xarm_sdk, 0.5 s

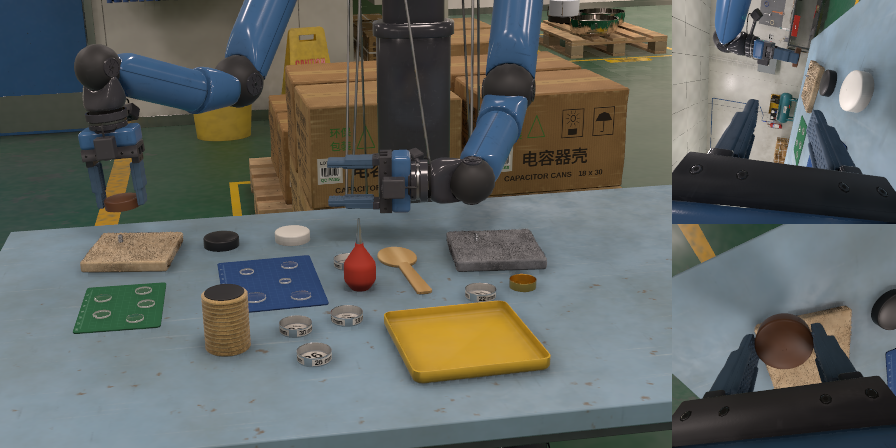R 496 -504 879, 3 8 -100, -1 100 8, 59. L 516 -138 910, 0 -100 0, 0 0 -100, 55. Base. Camera 2040 -30 1372, -94 -7 -33, -6 100 -3
right.set_servo_cartesian([496.5, -503.9, 879.1, 175.5, 1.6, -179.4])
right.set_gripper_position(531)
left.set_servo_cartesian([516.1, -137.5, 909.7, -90.0, -0.2, 179.9])
left.set_gripper_position(498)
base.move(0.0, 0.0, 0.0)

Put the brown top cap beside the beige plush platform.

right.set_servo_cartesian([485.9, -600.0, 834.8, 179.6, -0.2, -196.1])
right.set_gripper_position(444)
left.set_servo_cartesian([516.4, -137.3, 909.5, -90.0, -0.2, 179.9])
base.move(0.1, 0.0, 0.0)
